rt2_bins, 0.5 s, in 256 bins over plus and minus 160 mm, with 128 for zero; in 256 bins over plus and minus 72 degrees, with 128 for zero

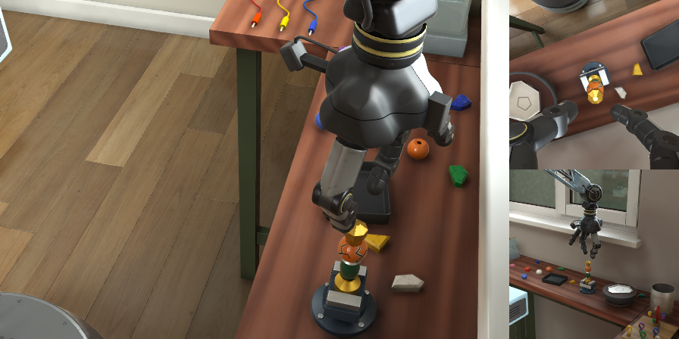R 700 -3 205, -1 1 -100, 42 91 0, 41, tips 0 -33 176, 30 125 157, 0 31 178, -30 125 157. Camera 695 -502 688, -16 72 -68, 98 22 0

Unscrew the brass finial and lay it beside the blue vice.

0 129 129 124 128 128 128 185 128 128 128 128 128 128 128 128 128 128 128 128
